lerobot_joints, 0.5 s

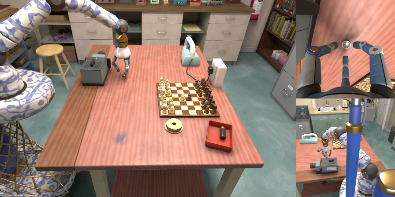R joints -38 53 -8 73 8 55 28, 538 318 46, -1 1 -100, 100 0 -1, 44, tips 0 -30 146, 26 15 147, -26 15 147. Torso joints 497. Base. Camera 696 -724 637, -1 79 -61, 100 2 2
{"j1.pos": -38.0, "j2.pos": 52.7, "j3.pos": -8.0, "j4.pos": 72.6, "j5.pos": 8.5, "j6.pos": 55.4, "j7.pos": 28.3, "grip.pos": 31, "thumb_x.pos": 0.0, "thumb_y.pos": -29.6, "thumb_z.pos": 146.3, "index_x.pos": 26.2, "index_y.pos": 15.0, "index_z.pos": 146.7, "middle_x.pos": -26.2, "middle_y.pos": 14.7, "middle_z.pos": 146.7, "t1.pos": 497.4, "forward.pos": 0.0, "left.pos": 0.0, "turn_left.pos": 0.0}

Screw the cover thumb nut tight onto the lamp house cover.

{"j1.pos": -37.9, "j2.pos": 55.0, "j3.pos": -7.7, "j4.pos": 72.0, "j5.pos": 8.6, "j6.pos": 53.6, "j7.pos": 28.3, "grip.pos": 26, "thumb_x.pos": 0.0, "thumb_y.pos": -24.6, "thumb_z.pos": 146.2, "index_x.pos": 21.2, "index_y.pos": 12.5, "index_z.pos": 146.7, "middle_x.pos": -20.7, "middle_y.pos": 12.2, "middle_z.pos": 146.8, "t1.pos": 497.5, "forward.pos": 0.1, "left.pos": 0.2, "turn_left.pos": 0.0}
